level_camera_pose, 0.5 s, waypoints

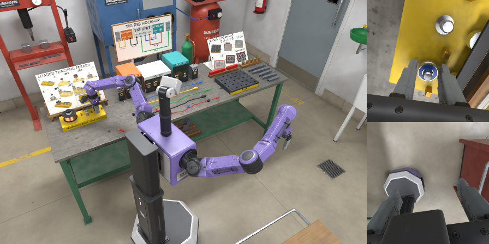R 526 1075 1077, 0 100 0, 62 0 -78, 94. L -652 1288 1622, 0 100 0, -61 0 79, 36. Base. Camera 2197, 0 65 76, 100 0 0
R631769519500600500562500422094 L337822655500600500439500579036 B500500500

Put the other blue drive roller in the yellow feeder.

L349812664500600500440500580036
